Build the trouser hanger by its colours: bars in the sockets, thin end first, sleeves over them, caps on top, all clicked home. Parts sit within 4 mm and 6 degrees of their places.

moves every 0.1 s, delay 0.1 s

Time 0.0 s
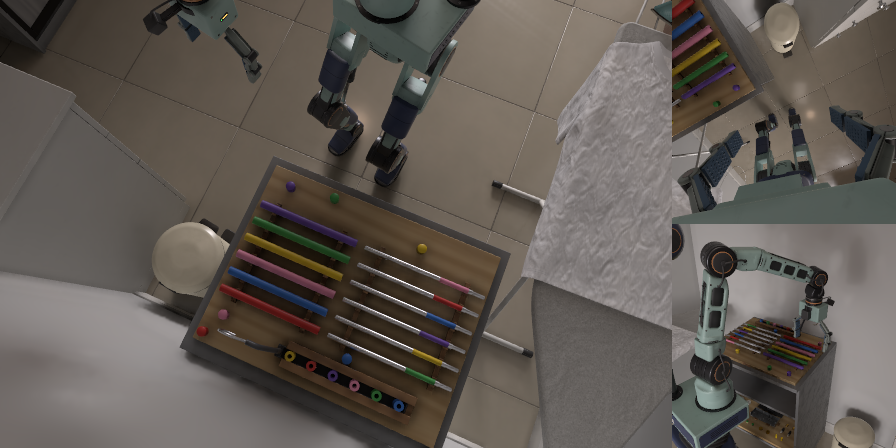C577 R445694375501600500419501559138e515600421

hold
B500502500
B501506500
B503511500
B504516500
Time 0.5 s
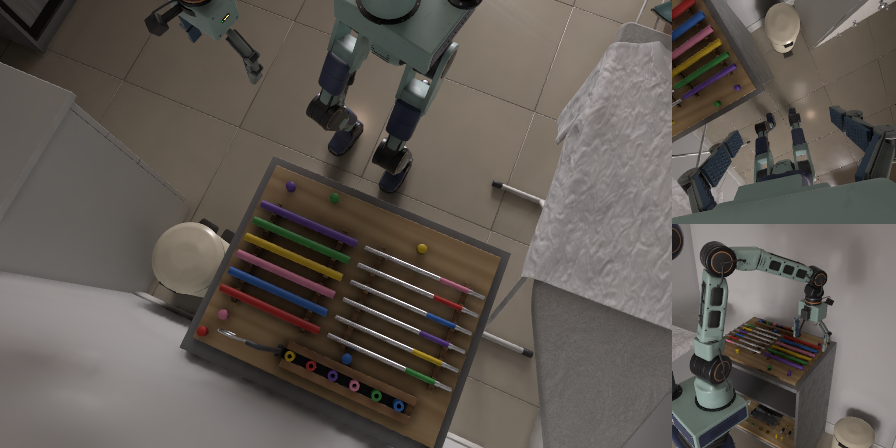C577 R446694374501600500419501559138e516600420

B505522500
B505526500
B506530500
B507533500
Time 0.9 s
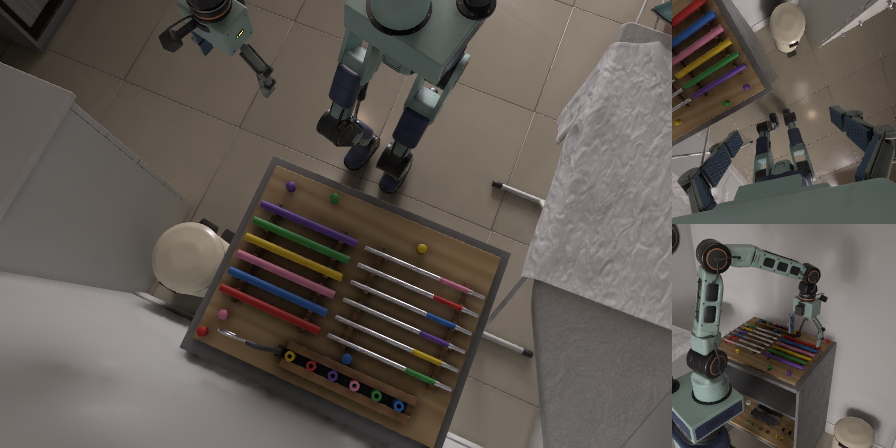C577 R453694366501600500419501559138e521600413

B508535500
B508535500
B507536500
B507535500
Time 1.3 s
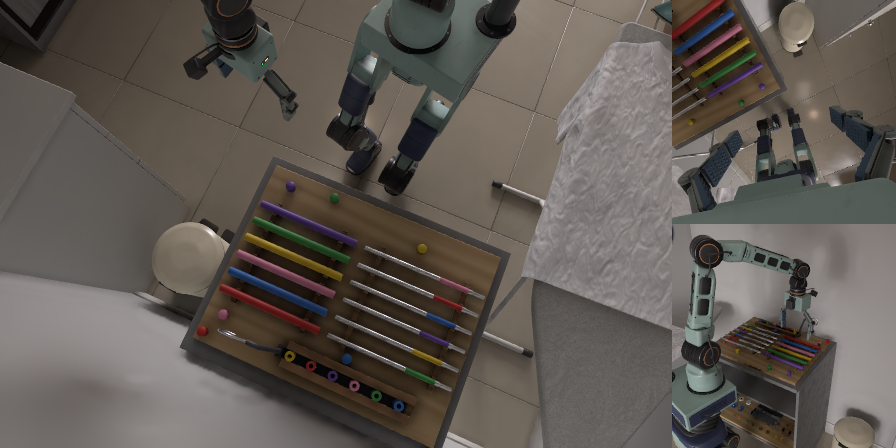C577 R464694354501600500419501559138e532600402

B507533500
B507530499
B506527499
B505523500
